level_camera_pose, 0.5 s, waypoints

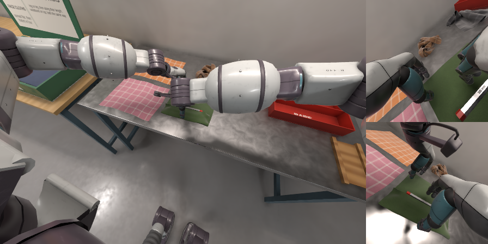R 17 526 428, 0 100 2, 32 -2 95, 91, tips 21 2 153, 30 114 154, 5 114 154. L -26 546 590, 2 100 2, -59 3 -81, 45, tips 22 -25 153, 30 -91 155, 6 -91 154. Base. Head 24 57. Camera 583, 0 84 54, 100 0 0
R504632357500600502532498595091t500500500i500500500m500500500 L494637397502600502441503419045t500500500i500500500m500500500 B500500500 E500500

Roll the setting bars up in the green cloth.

R504640357500600503532498595091t500501500 L495641397502600502441503419045
